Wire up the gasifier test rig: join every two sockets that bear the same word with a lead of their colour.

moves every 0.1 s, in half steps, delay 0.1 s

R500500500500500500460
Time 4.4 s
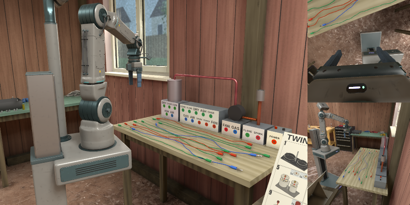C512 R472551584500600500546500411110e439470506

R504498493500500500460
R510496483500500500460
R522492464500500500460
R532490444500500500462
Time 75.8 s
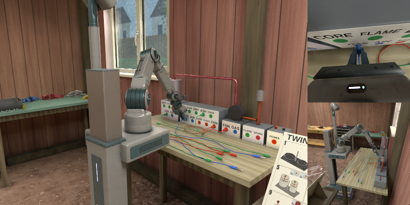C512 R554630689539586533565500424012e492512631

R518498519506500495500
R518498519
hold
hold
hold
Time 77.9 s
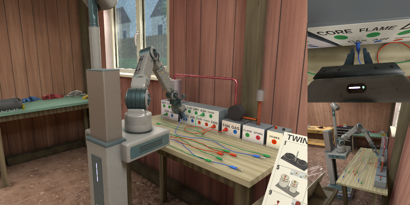C512 R551627686539586533565500424026e490507628

R472450433500512500500
R476448417501516502500
R484448406500518500500
R500454400498518501500
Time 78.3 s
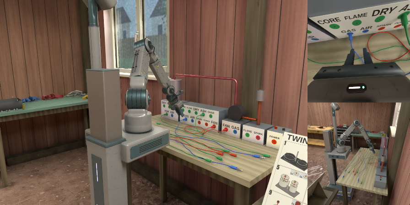C512 R546616669542586529557500418026e482495618

R516464398498520501500
R535474399500522500500
R552484401500524500500
R562490405500524500500
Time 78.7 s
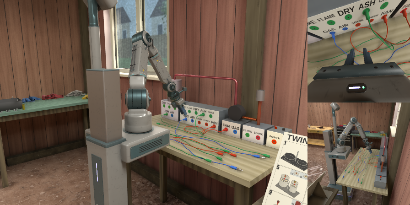C512 R553610648545586522544501410026e484487608

R569496407498524501500
R573498409498524501500
R575500410499524498500
R575500410499524498500
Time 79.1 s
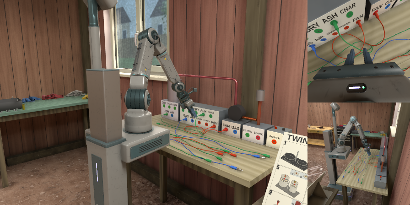C512 R568609628548586514527500404026e495485602

R573500409500524500500
R575500410500524500500
R573502409500524500500
R572502410500524500500
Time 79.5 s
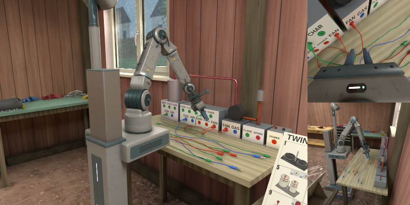C512 R584609609550587505510500400026e508485597

R570500409500524500500
R568500408500524500500
R565500405500522500500
R561502403500522500500
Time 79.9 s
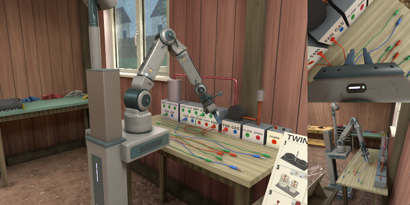C512 R599609589550587496492501400026e519487591

R560504402500524500500
R557508401499524498500
R553516402499524498500
R551528403500522500500
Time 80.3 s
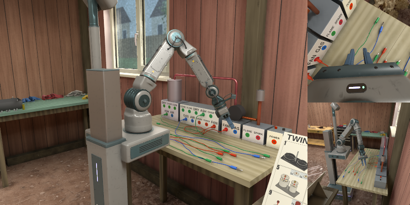C512 R612612568549586488475500403026e530491585

R551538406500522500500
R549546413500520500500
R545550421500518500500
R538548435500516500500
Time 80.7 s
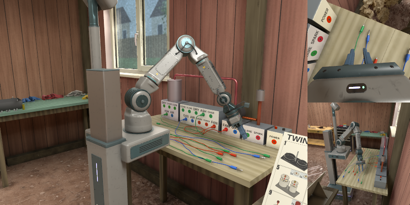C512 R622621549546587481460500408026e544501577

R530542448499512498500
R522530467499508498500
R514520482
R507512492
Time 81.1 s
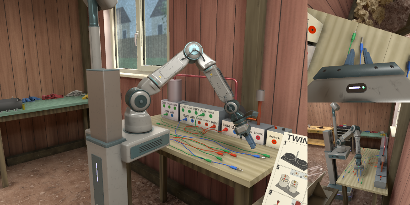C512 R627628541545587477454500411026e552508574

hold
hold
hold
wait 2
R502506496500508500500
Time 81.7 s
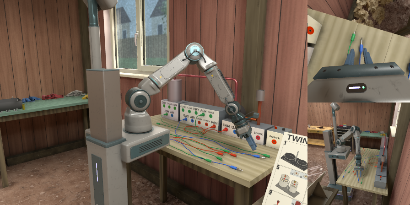C512 R628629541545586477454500411026e552508574

R504512489500516500500
R507524487500520500500
R507530487500520500500
R504534492500512500500
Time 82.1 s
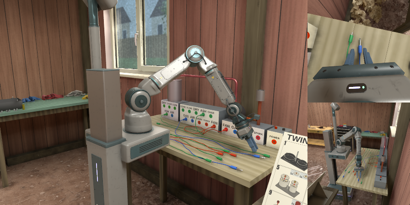C512 R629633539542587472444500417026e555515581

R503532498500504500500
R499524498
R500516500
hold
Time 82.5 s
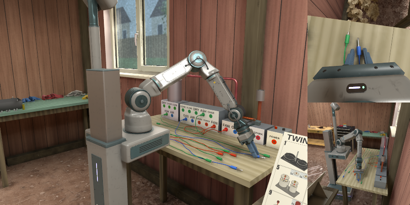C512 R629638538540587471441500419026e557519581

R500506500
hold
hold
R500506500501500502474
hold
